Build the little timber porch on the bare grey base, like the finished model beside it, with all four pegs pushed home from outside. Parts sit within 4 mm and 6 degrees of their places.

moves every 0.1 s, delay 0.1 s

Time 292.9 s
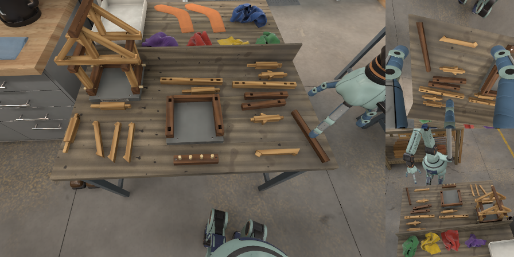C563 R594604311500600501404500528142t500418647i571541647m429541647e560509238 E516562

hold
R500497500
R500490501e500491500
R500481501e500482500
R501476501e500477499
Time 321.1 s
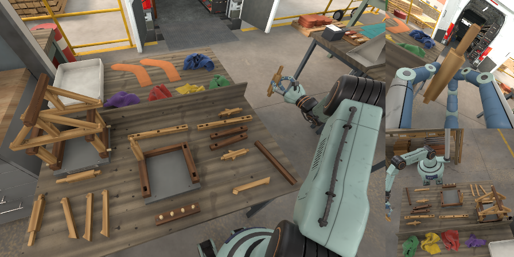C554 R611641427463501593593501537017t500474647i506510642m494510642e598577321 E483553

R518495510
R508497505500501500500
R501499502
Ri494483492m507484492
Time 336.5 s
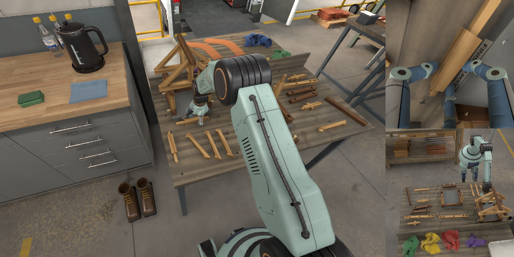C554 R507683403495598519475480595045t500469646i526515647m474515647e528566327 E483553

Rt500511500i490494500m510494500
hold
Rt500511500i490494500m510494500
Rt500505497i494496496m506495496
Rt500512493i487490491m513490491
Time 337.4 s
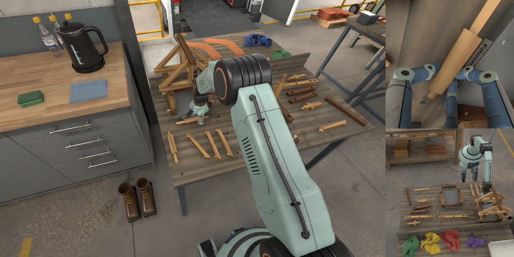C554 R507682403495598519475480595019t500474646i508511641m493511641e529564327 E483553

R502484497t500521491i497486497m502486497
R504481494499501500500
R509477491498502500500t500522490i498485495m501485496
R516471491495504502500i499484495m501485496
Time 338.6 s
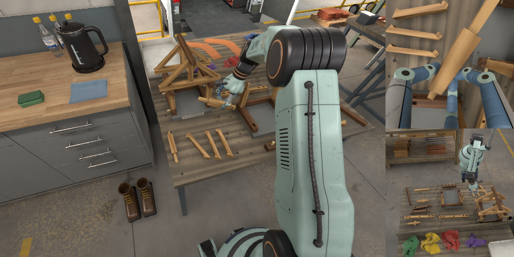C554 R543647395461592493513513598018t500474646i507510642m493510642e560551322 E483553

R560496497498519525500
R557498497503520524500
R556499497507521524500i492487493m508487493
R555500497509521522500i491488492m509488492
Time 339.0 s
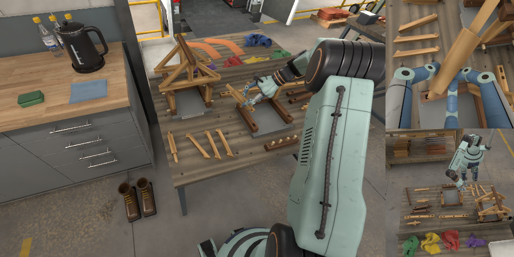C554 R568644394430571510535522591018t500474646i507510642m493510642e582557320 E483553

R553500498512522519500
R552500498515523517500
R552500497517523515500
R551501498518524512500
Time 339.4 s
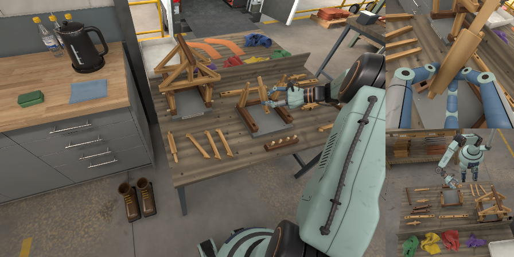C554 R591643394422543546557518580018t500474646i507510642m494510641e599561314 E483553

R550504500518525509500
R548507501518524506500
R548512503518524504500
R542518504516523503500
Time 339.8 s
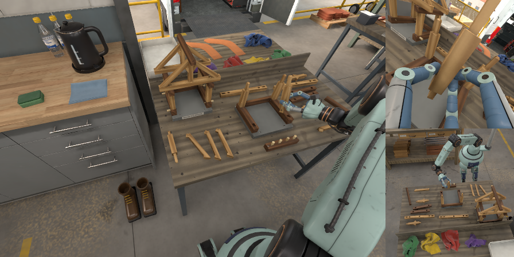C554 R614645395442516580581507558018t500474646i506510642m494510641e609569310 E483553

R531521504513519501500
R520522504510514500500
R510520503505507499500
R503514502502503500500
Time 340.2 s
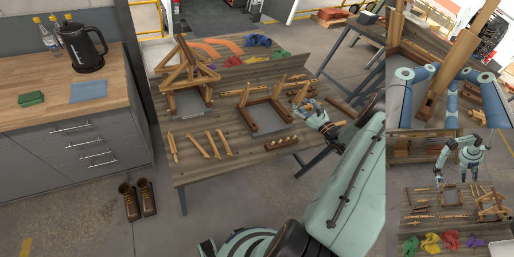C554 R627653397463500593593500537018t500474646i506510642m494510641e613581311 E483553

R500506501
hold
hold
hold
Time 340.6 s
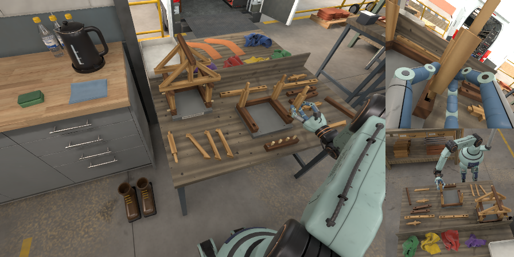C554 R628656397465499594594500535018t500474646i506510642m494510641e613583311 E483553

hold
R499500500
hold
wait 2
R500503501502499500500
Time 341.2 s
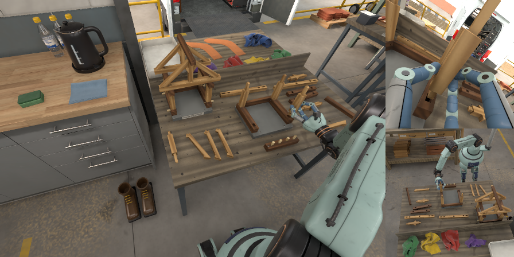C554 R628656397465499594594500535018t500474646i506510642m494510641e613582311 E483553

R499506501504499500500
R499506501
R500504500
R501504500
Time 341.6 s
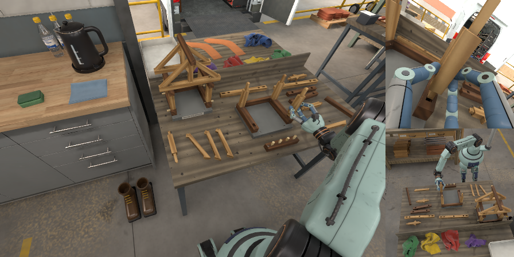C554 R627658397464496593593499536018t500474646i506510642m494510641e614586312 E483553

R501505500
R500506500
R500507500
R500508500
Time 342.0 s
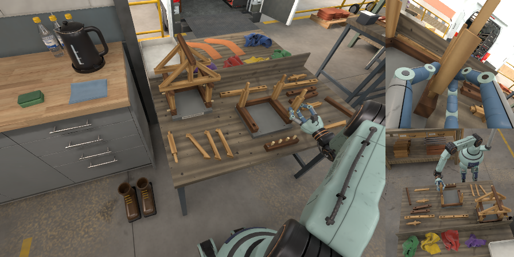C554 R627661397464496593593499536018t500474646i506510642m494510641e614589312 E483553

R500508500
R500508500
R500508500
R500506500
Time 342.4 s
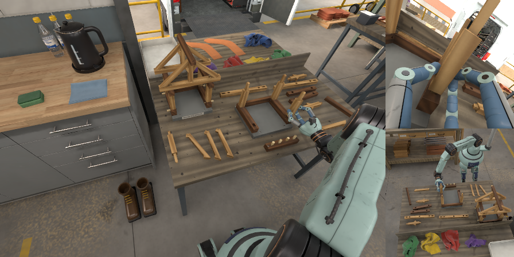C554 R627664397464496593593499536018t500474646i506510642m494510641e614592312 E483553

R500504500
hold
hold
Rt500511496i496494497m504494497
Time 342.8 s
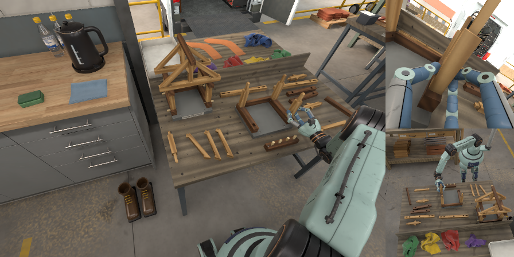C554 R627665397464496593593499536018t500474646i506510642m494510641e615593313 E483553

R500501500t500499500i499500500m500499500
Rt500498500i502501500m498501500
Rt500496500i504502500m496502500
Rt500491500i515506502m485506502
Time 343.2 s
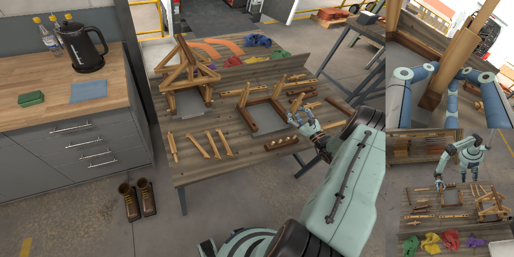C554 R627665397464496593593499536022t500471647i508512642m492512642e615593312 E483553

Rt500490500i520507504m480507504
Rt500496500i516504504m483504504
Rt500501500i510502503
R502500496m495500501
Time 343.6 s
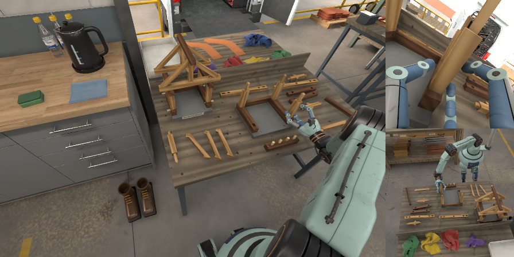C554 R627665397464496593593499536050t500464647i527517646m473517646e615593312 E483553

R504500488t500502500m498500501
R506500482500499499500
R507500481500498499500i501500500m499500501
R503497481498495499500
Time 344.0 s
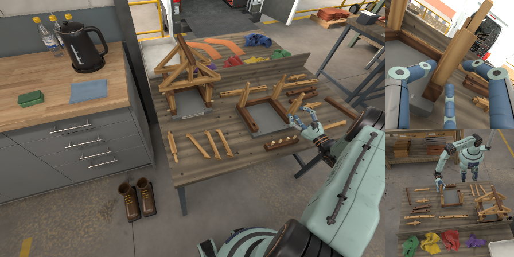C554 R630665391463496593593498537051t500466647i528517647m471517647e618592309 E483553

R494490481496490498500
R481483481494484495500
R467478482492479493500
R456476484491475492500
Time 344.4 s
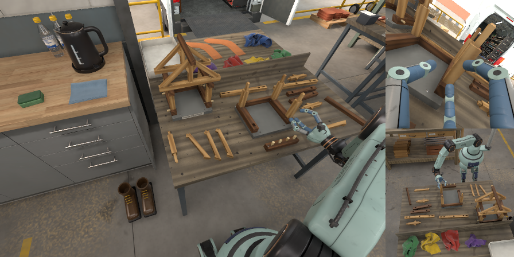C554 R621659382444507582582496556052t500466647i529517647m471517647e618581306 E483553

R449479487491472490500
R445483489491470487500
R443487490492469486500
R443491491494469486500
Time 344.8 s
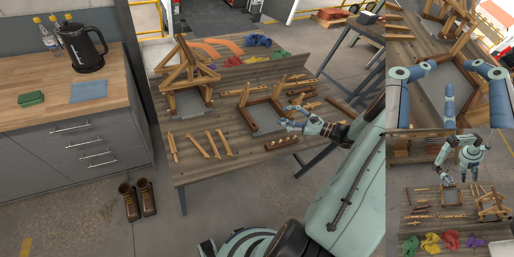C554 R597652375419529550551493586052t500466647i529517647m471517647e607566310 E483553

R444494492496469485500
R444496492497469484500
R445497493499470484500
R444497493500470484500
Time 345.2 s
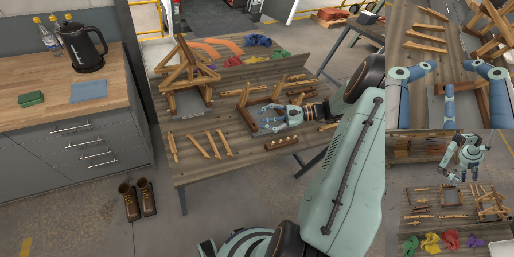C554 R573651371414551510506490599052t500466647i529517647m471517647e591557316 E483553

R445497493502470484500
R445498493504470484500
R446499492506471484500
R446499492507471485500
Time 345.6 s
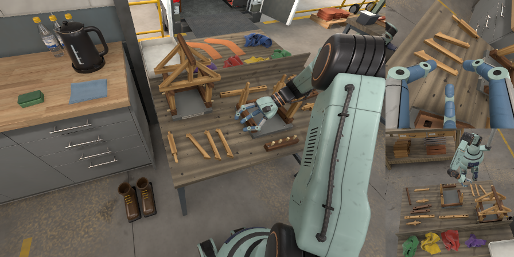C554 R549651366433571478459489591052t500466647i529517647m471517647e569549319 E483553

R446499492508471486500
R446500492510471487500
R444500491512471488500
R444502491513472489500
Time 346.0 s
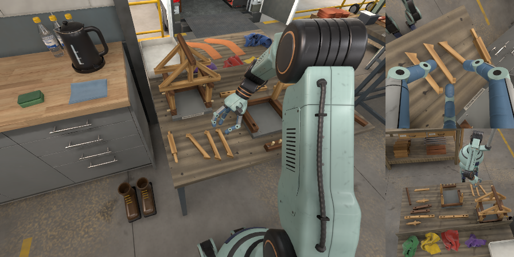C554 R525651362462586467422490562052t500466647i529517647m471517647e548542316 E483553

R444504491513472490500
R443507491514472492500
R442510492515472493500
R443515493515473494500
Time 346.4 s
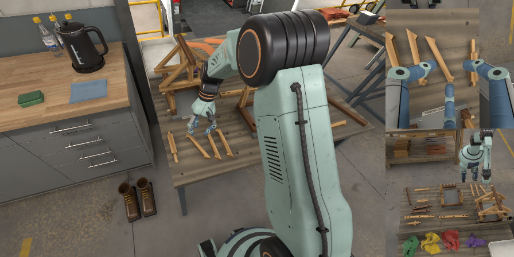C554 R501655359488596476402493521052t500466647i529517647m471517647e530540310 E483553

R445520494515474496500
R450524494514476497500
R461526496512480498500
R473525498509484499500
